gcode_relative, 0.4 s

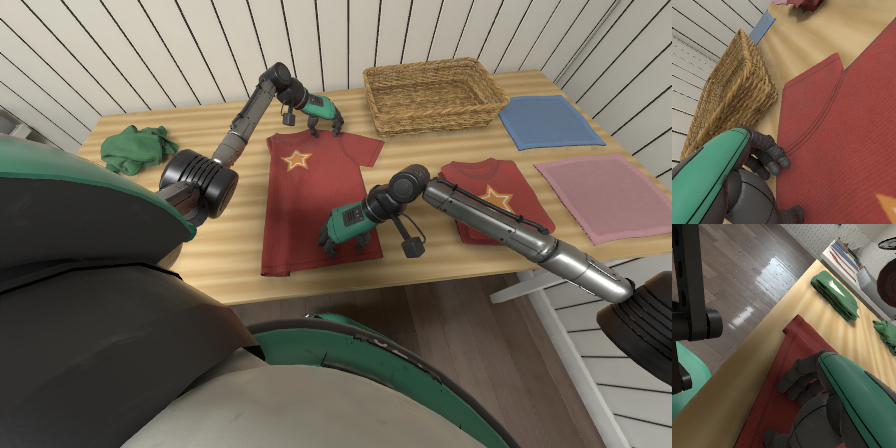R 298 122 16, -1 3 -100, -55 83 3, 43, tips 14 17 124, 21 76 125, 4 76 125, -13 76 122, -28 78 109. L 637 345 16, 19 9 -98, -55 83 -3, 43, tips 14 -18 124, 21 -76 125, 4 -76 125, -12 -77 122, -28 -78 109. Base. Head 26 54. Camera 110 31 493, 43 25 -87, 43 -90 -5

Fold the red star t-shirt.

T1 G91 G1 X-0.5 Y1.0 Z0.6 A0.0 B0.0 C0.0 S32.6
T1 M100 (thumb) 0.0 11.6 -1.6
T1 M100 (index) 0.0 -4.8 -0.5
T1 M100 (middle) 0.0 -1.2 0.0
T1 M100 (ring) 0.0 -6.1 0.0
T1 M100 (little) 0.0 -6.2 0.0
T2 G91 G1 X-1.4 Y1.4 Z0.0 A0.0 B0.0 C0.0 S33.0
T2 M100 (thumb) 0.8 -9.3 -1.2
T2 M100 (index) -0.1 5.6 -0.2
T2 M100 (middle) 0.0 2.2 -0.5
T2 M100 (ring) -0.1 5.7 0.0
T2 M100 (little) 0.0 6.2 0.0
